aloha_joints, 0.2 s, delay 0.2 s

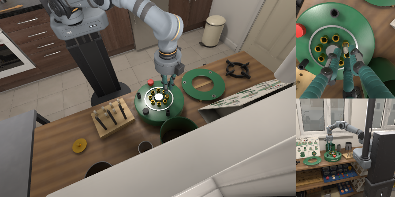R joints -12 -23 68 49 -20 74 26, 628 326 148, 1 1 -100, 20 98 1, 21. Torso joints 821. Base. Camera 1011 122 687, -56 15 -82, 38 92 -9
[-0.213, -0.400, 1.179, 0.856, -0.356, 1.288, 0.452, 0.16, 0.821, 0.000, 0.000, 0.000]

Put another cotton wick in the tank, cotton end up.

[0.050, -0.663, 0.989, 1.216, -0.291, 1.092, 0.514, 0.16, 0.822, 0.000, 0.000, 0.000]
